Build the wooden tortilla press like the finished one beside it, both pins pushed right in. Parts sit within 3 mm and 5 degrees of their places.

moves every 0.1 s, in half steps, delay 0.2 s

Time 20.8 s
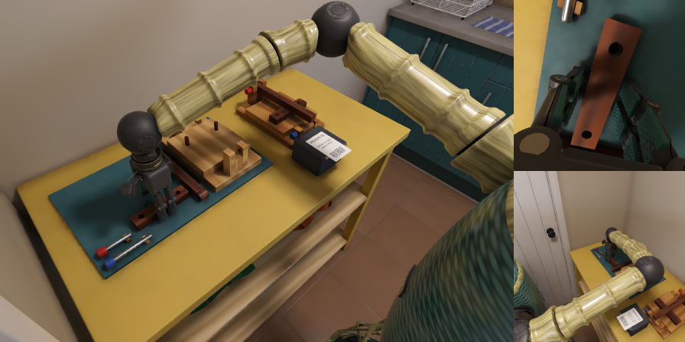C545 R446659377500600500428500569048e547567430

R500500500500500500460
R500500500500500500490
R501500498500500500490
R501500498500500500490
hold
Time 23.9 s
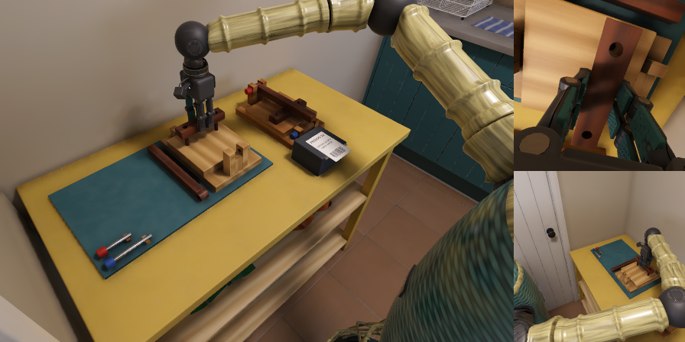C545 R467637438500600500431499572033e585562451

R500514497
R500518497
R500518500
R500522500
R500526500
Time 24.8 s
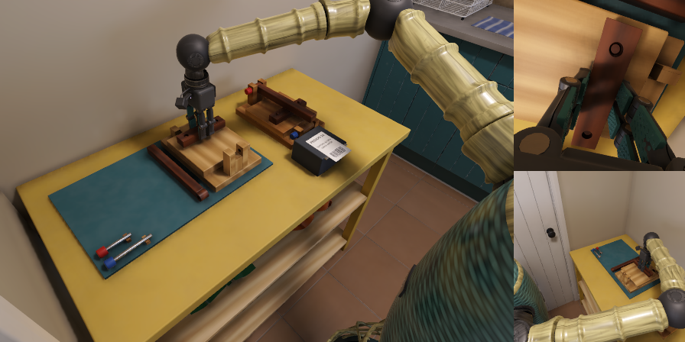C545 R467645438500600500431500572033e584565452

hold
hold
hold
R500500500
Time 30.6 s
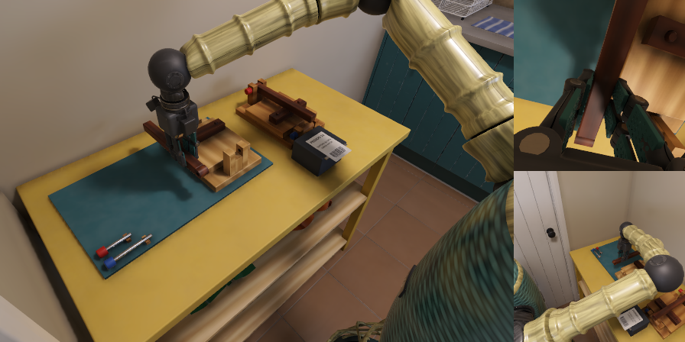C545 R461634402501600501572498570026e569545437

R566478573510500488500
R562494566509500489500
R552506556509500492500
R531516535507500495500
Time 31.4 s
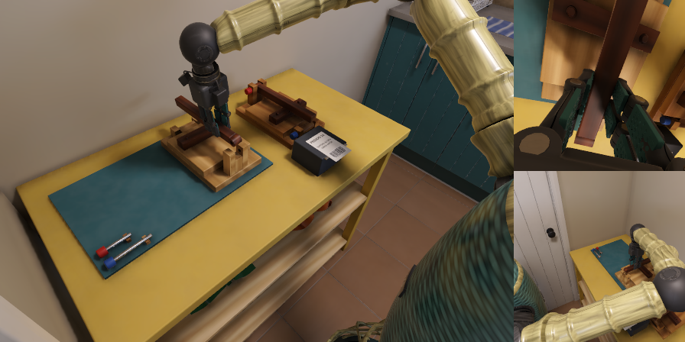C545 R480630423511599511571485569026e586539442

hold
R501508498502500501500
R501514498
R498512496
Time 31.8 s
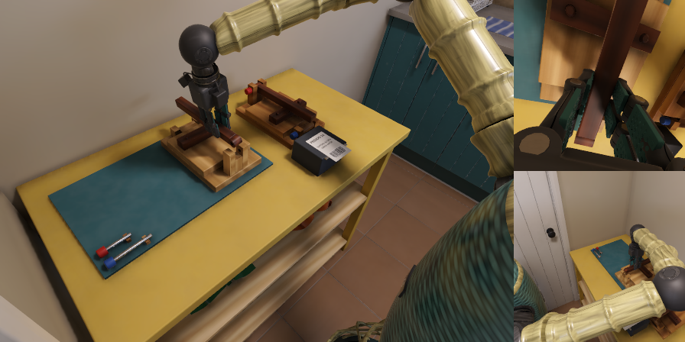C545 R480630423511599511571484569026e586539442

R497508495
R497508497495500506500
R502510501491500511500
R505516504487502515500
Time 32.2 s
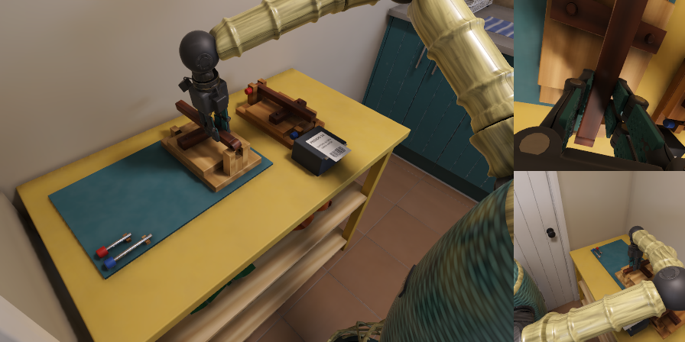C545 R480633422511599511571484569026e585540442

R505520504487500515500
R504522501491500511500
R503522500496500505500
R500514500499500502500
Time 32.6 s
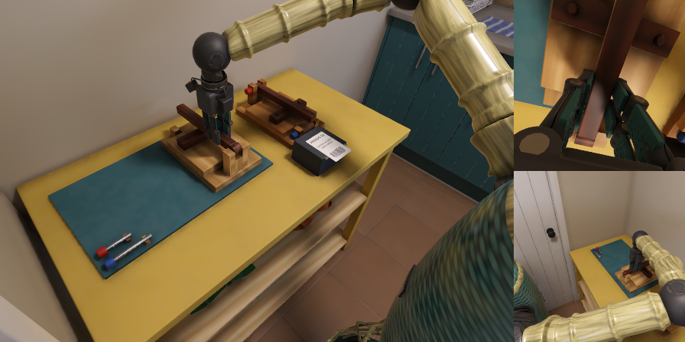C545 R481637423501600502572498570026e592545447

hold
hold
hold
R498500499
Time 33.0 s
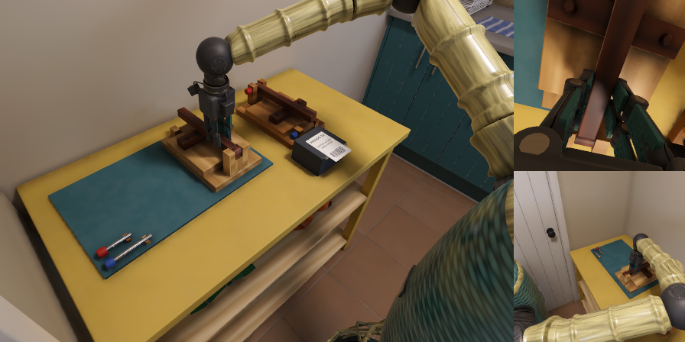C545 R481639423500600501572500569026e593547449

hold
R500502497
R500502497500500500514
hold
hold
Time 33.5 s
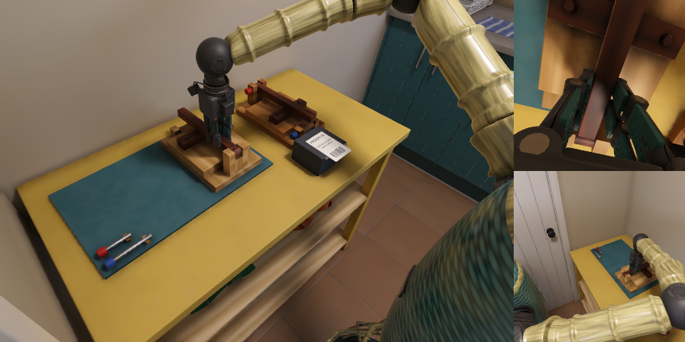C545 R481640423500600501572500569026e593547449

R500500500
hold
hold
R500484500
R498466496500498500500
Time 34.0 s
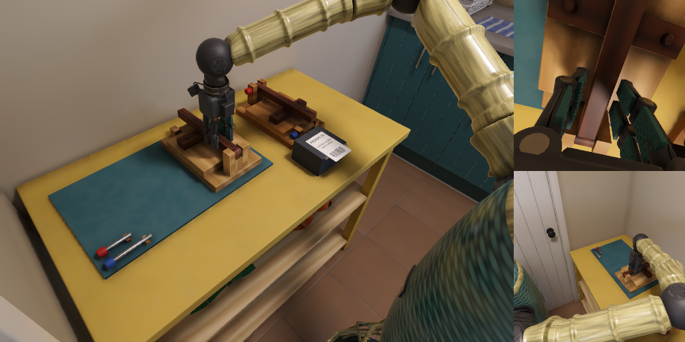C545 R481640423500600501572500569040e593547449

R487444481500490500500
R472438462500478500500
R450468436501464498500e447494478
R436506415501452498500
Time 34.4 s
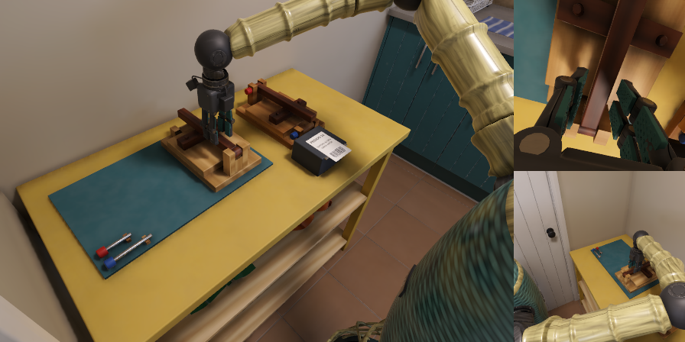C545 R480633422500600500570500572040e593545447

R426528405500444500500
R426530405500444500500
R429530405500444500500
R426532405500444500500
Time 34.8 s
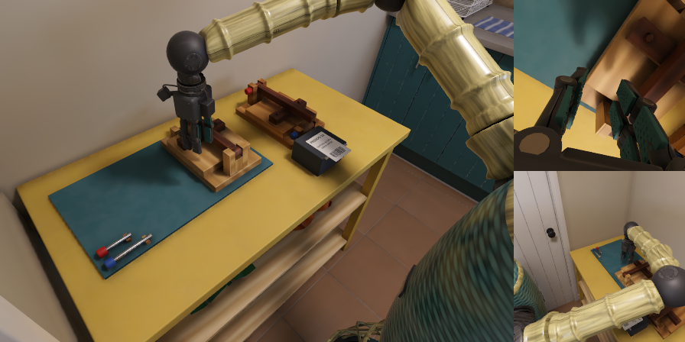C545 R467631405500600501542499591040e578545441

R426534405499444502500
R428532403499444502500
R429530405500444500500
R426530405500444500500
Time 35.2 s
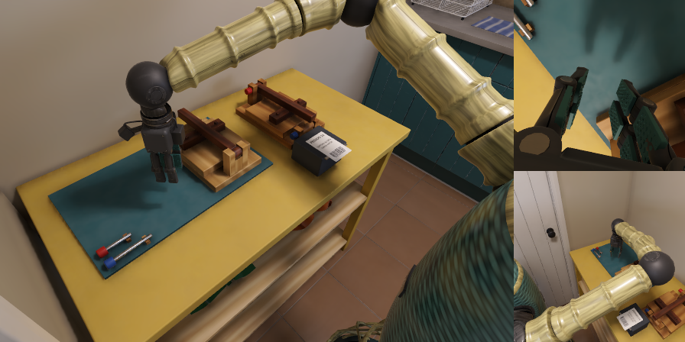C545 R451638385500600501501499600040e557551432

R426532405499444502500
R429532407499446502500
R437526417500452503500
R445522429500458503500
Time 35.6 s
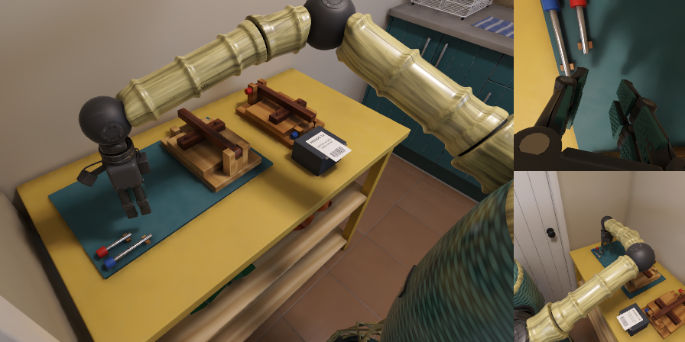C545 R435645364501600500460500591040e538560418

R462516449500470503500
R476510469500482503500
R489504488500490500500
R497502497500496500500
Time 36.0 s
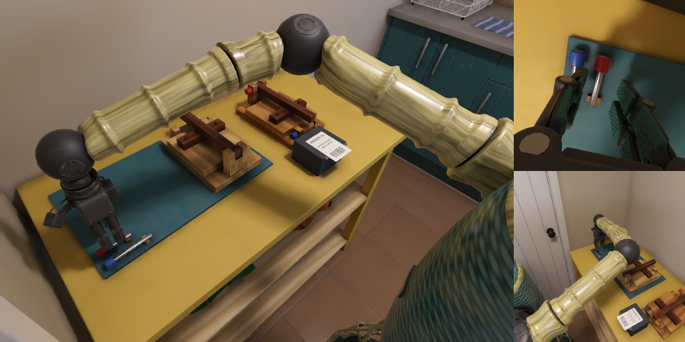C545 R423650348501600500433500575040e526567406

hold
hold
hold
hold
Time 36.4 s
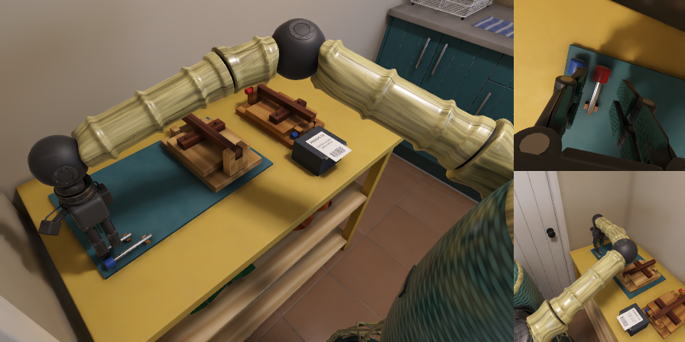C545 R422650347500600500430500572040e524568404

R497510500500500500487
R499520502
R499530502
R499530502
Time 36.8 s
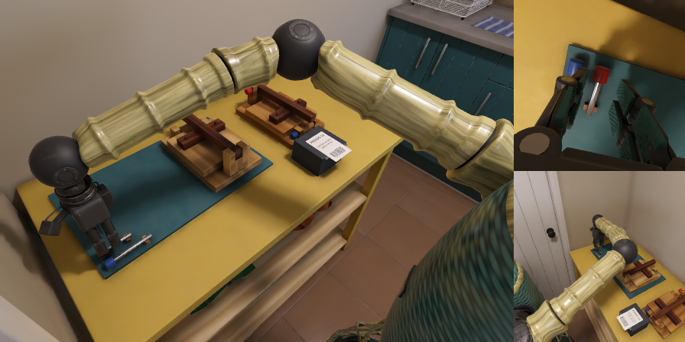C545 R422652347500600500430500572032e524568404

R500528500
R501522498
R501514498
R500504500500502500473
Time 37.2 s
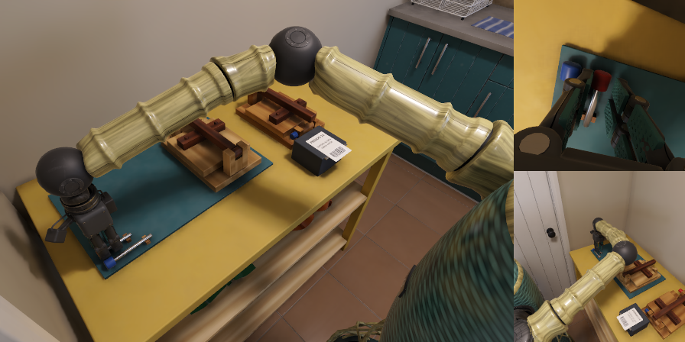C545 R422658347500600500430500572027e523571404

R501500498
hold
R501498498
hold
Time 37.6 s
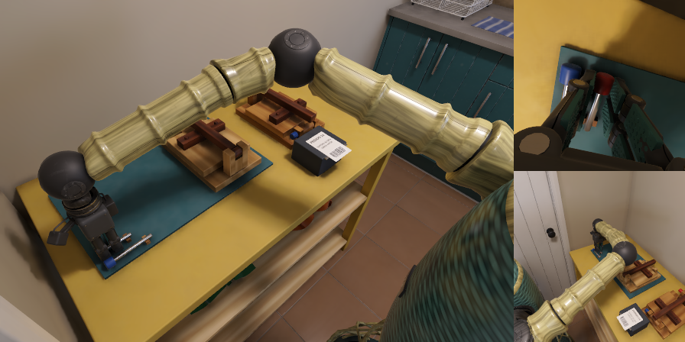C545 R422659347500600500431500572021e523572404

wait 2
R500484500
R503466503500502500500
R515446513500514500500
R530436526500530500500
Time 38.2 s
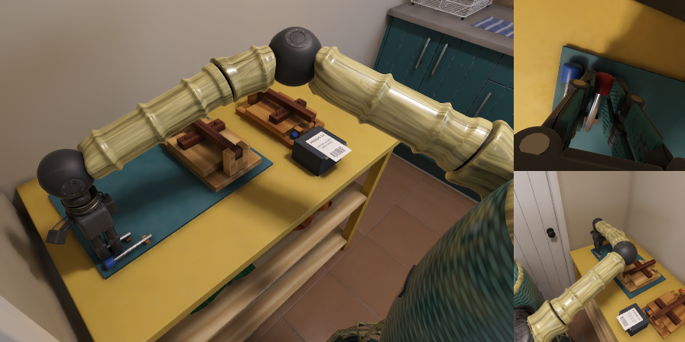C545 R422658347500600500431500572020e523572404

R550442546500552500500
R568460562498568499500
R577472569498576499500
R579474571498578499500
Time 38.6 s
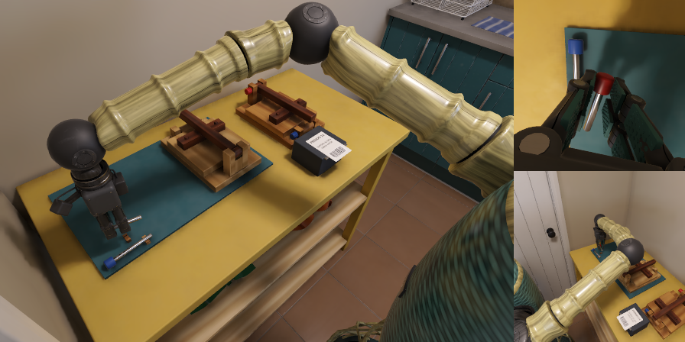C545 R430645354499600501455499589020e530562410

R577472569500578497500
R577472569500580497500
R578474572500580497500
R578474572500578497500
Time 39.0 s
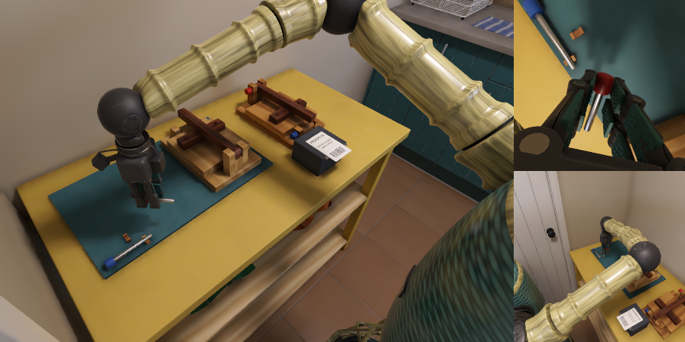C545 R447639369500600500511500599020e547551423

R577472569500578497500e585462539
R577472569501578498500
R578474572501578498500
R576474571501580498500
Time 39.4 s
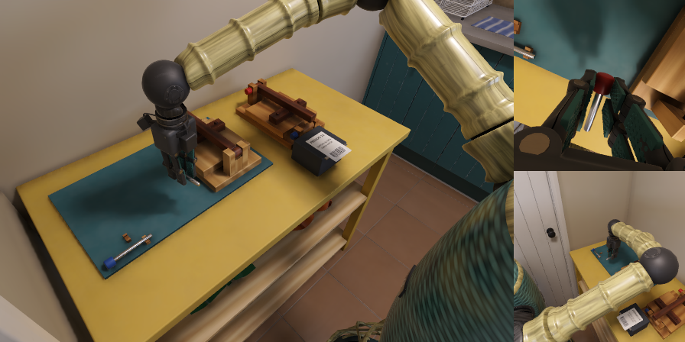C545 R464634384500600500565500576020e565542432

R577474569500580497500
R579472571500578497500
R578472572501578498500
R576472571501580498500
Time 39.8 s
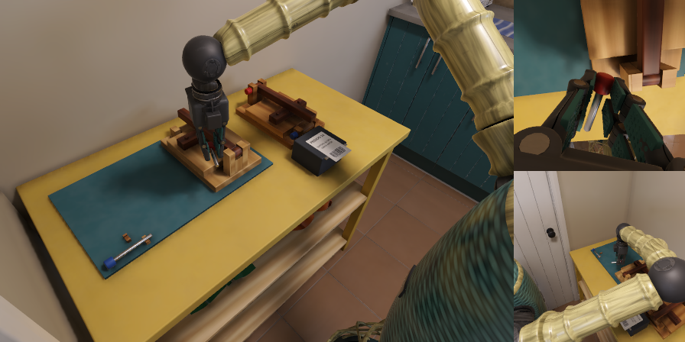C545 R481628400501600500596500527020e585533438

R577474569501580498500e592476510
R577478569501578498500
R576496571500576497500
R570520566500572497500
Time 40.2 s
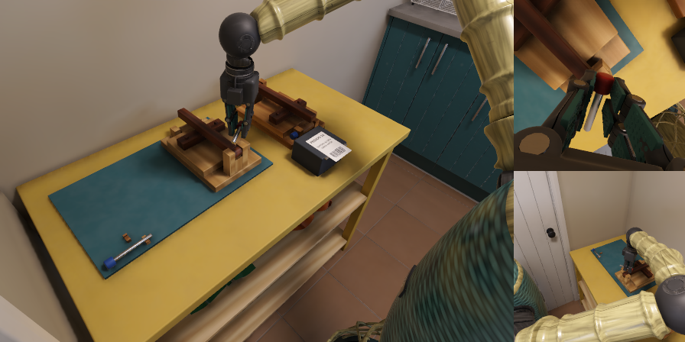C545 R498622415500600500595500469020e605526441

R549554547501554498500
R529578528501532498500
R511570512
R503546503
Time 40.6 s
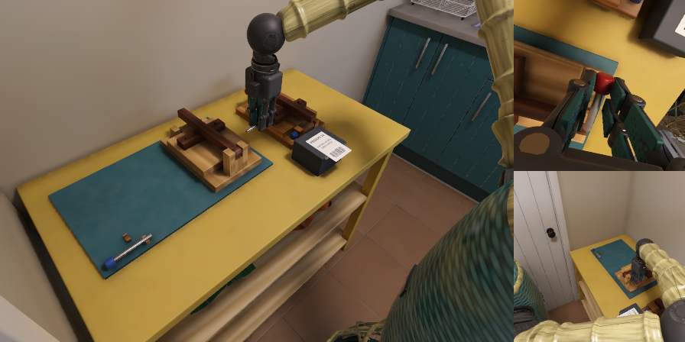C545 R511630427501600499571499430020e620526442

R501520498
hold
hold
hold
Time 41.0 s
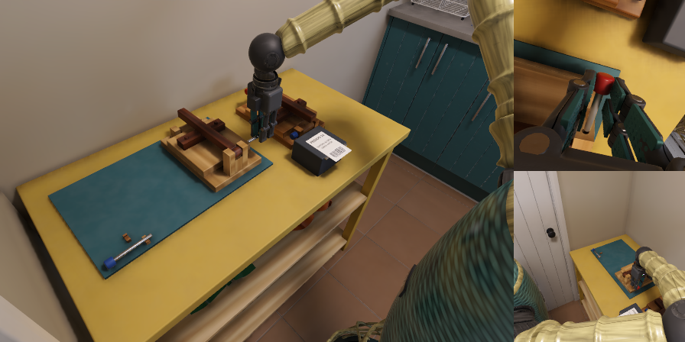C545 R512638428501600499569499428020e618528444

R497506497e495508503
R494514495501498498500e489508504
R491514492
R488508490
R489502488
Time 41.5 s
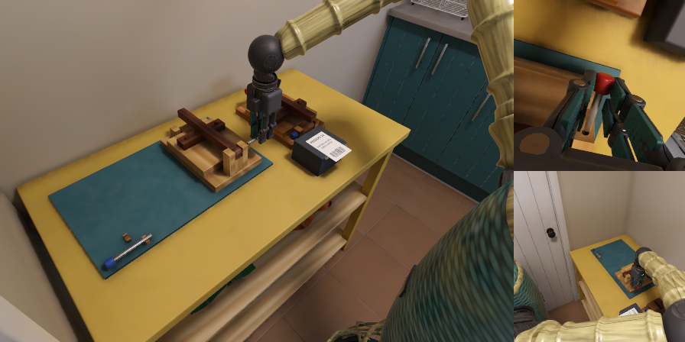C545 R511640427502600500570499428020e617529445

R489500488
R489498491
R489498491
hold
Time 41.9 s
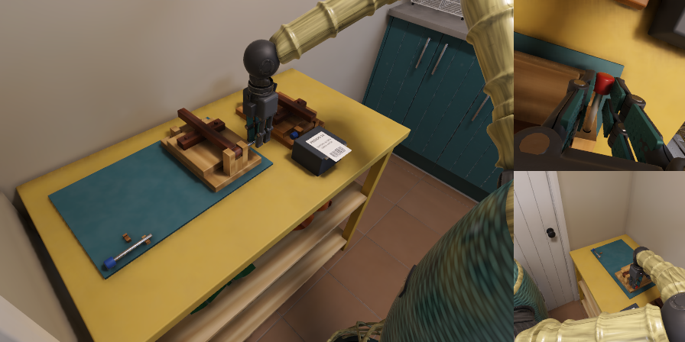C545 R509641425502600500570499429020e613529444

hold
hold
R500500497499500502519
hold
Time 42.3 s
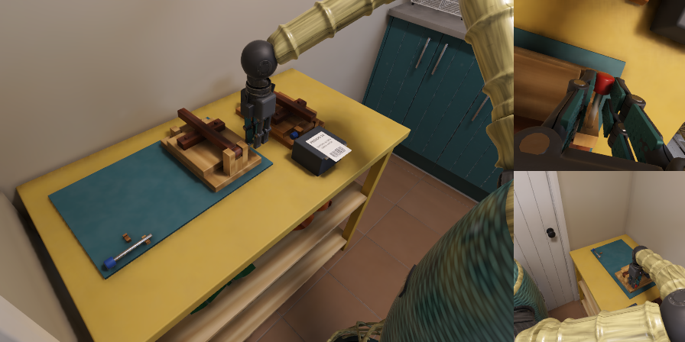C545 R508641424502600500570499429020e612529443

R498500499500500500500
hold
R498498499
R501486498
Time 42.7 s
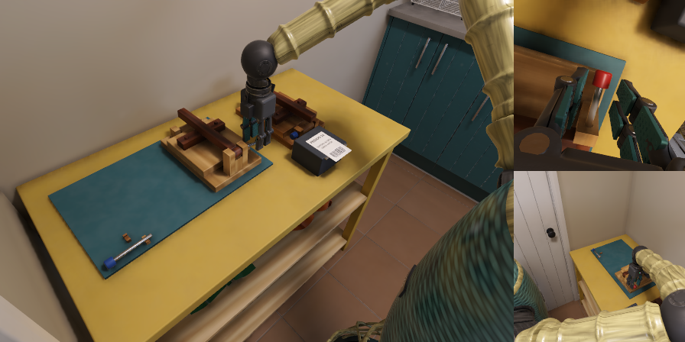C545 R507641424502600500570499429039e612529444

R501472498500496500500
R500462497497478503500
R498460493496458505540
R498470493495444509540
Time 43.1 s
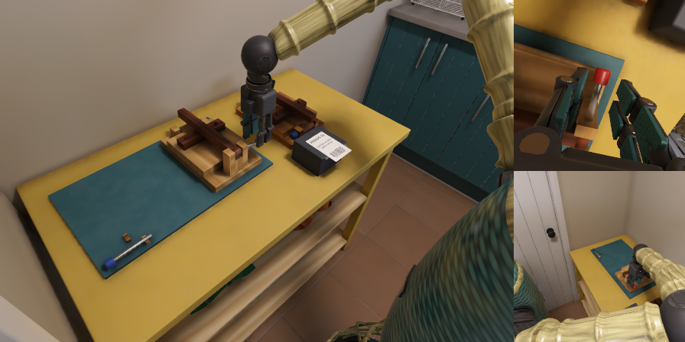C545 R507638424502600500571499429039e613528443

R499482492495434509540
R499492492496430510540
R498498490497430513524
R499502489497428513500
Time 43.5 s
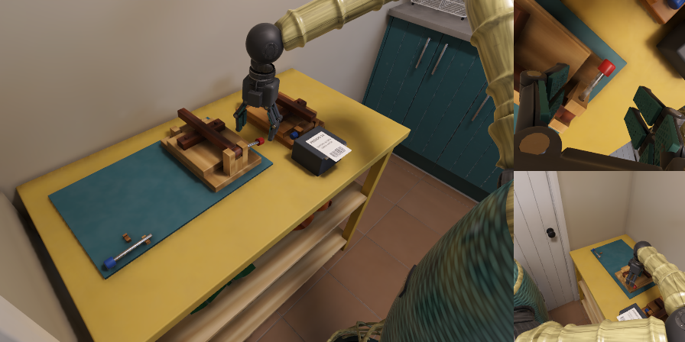C545 R507631422496600496595502469086e619532446

R501504490498428514500e526546525
R499506492500430516500e524546524
R499508492500432516500
R499510492501436514500
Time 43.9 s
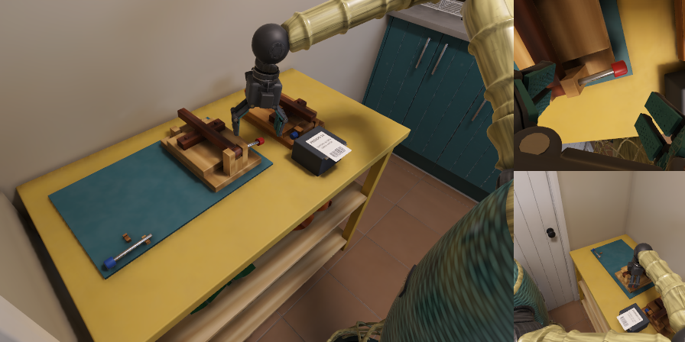C545 R507632420490599490597512522105e625540451

R499512492503442515500
R499516492502458513500
R501516496500476506500
R500510497500490503500
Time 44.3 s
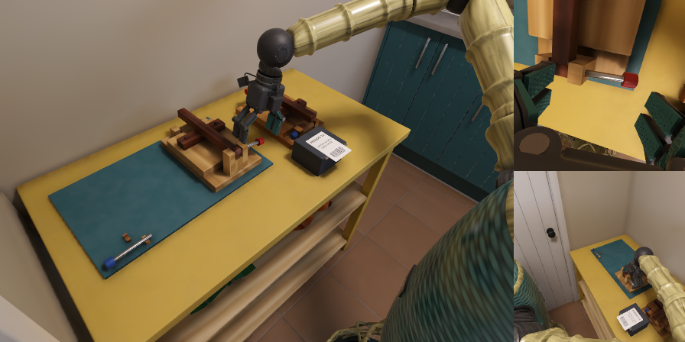C545 R507634419484598486575521563105e629548455

hold
hold
hold
R497506500499500502503
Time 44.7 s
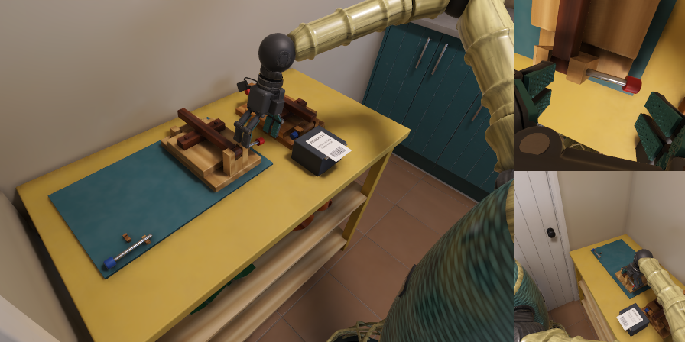C545 R507636418484597485570523568105e629551456

R499514502495500503500
R500522500493500505500
R500526500493500508500
R500522500495500506500
